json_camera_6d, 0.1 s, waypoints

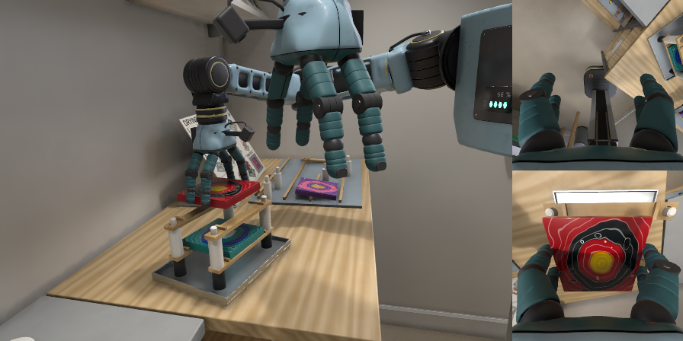R -74 35 710, 8 96 26, -52 26 -81, 112, tips 18 -67 130, 19 67 130, -19 67 130, -19 -67 130. L 59 -24 345, 6 96 26, -34 -22 91, 112, tips 19 66 131, 19 -66 131, -19 -66 131, -19 66 131. Base. Camera 372, -6 -96 -26
{"right": {"position": [-0.074, 0.035, 0.710], "rotation": [0.849, 0.074, -0.524, -0.523, 0.264, -0.810], "gripper": 0.112, "thumb": [0.018, -0.067, 0.130], "index": [0.019, 0.067, 0.130], "middle": [-0.019, 0.067, 0.130], "ring": [-0.019, -0.067, 0.130]}, "left": {"position": [0.059, -0.024, 0.345], "rotation": [-0.938, 0.147, -0.314, -0.340, -0.224, 0.913], "gripper": 0.112, "thumb": [0.019, 0.066, 0.131], "index": [0.019, -0.066, 0.131], "middle": [-0.019, -0.066, 0.131], "ring": [-0.019, 0.066, 0.131]}, "base": [0.000, 0.000, 0.000]}

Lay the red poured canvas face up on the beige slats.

{"right": {"position": [-0.082, 0.044, 0.695], "rotation": [0.850, 0.085, -0.520, -0.523, 0.253, -0.814], "gripper": 0.104, "thumb": [0.018, -0.063, 0.131], "index": [0.019, 0.060, 0.132], "middle": [-0.019, 0.060, 0.132], "ring": [-0.019, -0.059, 0.132]}, "left": {"position": [0.060, -0.025, 0.346], "rotation": [-0.938, 0.146, -0.314, -0.340, -0.225, 0.913], "gripper": 0.112, "thumb": [0.019, 0.066, 0.131], "index": [0.019, -0.066, 0.131], "middle": [-0.019, -0.066, 0.131], "ring": [-0.019, 0.066, 0.131]}, "base": [0.000, 0.000, 0.000]}
